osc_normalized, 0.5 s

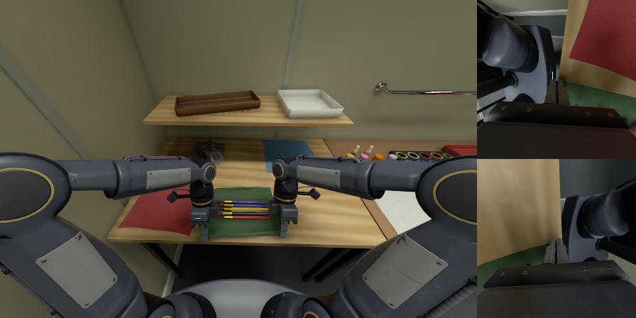R 279 -144 20, -47 0 -89, -89 0 47, 2. L 268 109 20, -47 0 -88, 88 0 -47, 2. Base. Head 0 42. Camera 56 0 550, 74 0 -67, 0 -100 0

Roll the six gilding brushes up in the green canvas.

[-0.002, 0.000, -0.002, 0.001, 0.006, 0.000, 0.92, 0.000, 0.000, -0.004, -0.003, 0.006, 0.001, 0.71, 0.000, 0.000, 0.000, 0.000, 0.000]
